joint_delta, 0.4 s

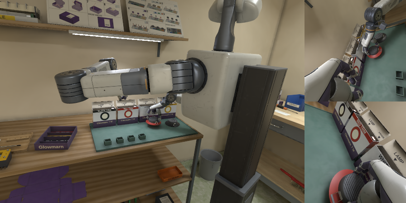R joints 25 31 -40 102 30 -64 17, 547 -127 57, 1 2 -100, 90 43 1, 64, tips 15 6 125, 24 85 125, 6 85 125, -10 40 60, -21 40 55. L joints 75 52 -73 104 93 -60 -18, 537 145 260, 1 -2 -100, -41 91 -2, 19, tips 15 -30 125, 23 -64 126, 6 -64 125, -10 -40 66, -22 -39 60. Torso joints 790. Camera -304 657 564, 71 -63 -31, -65 -76 7

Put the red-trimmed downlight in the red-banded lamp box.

R469552570510814664344485t503544490i498477497m500478495r500501497l500501498 L494473525556489545553501t500500500i500500500m500500500r500500500l500500500
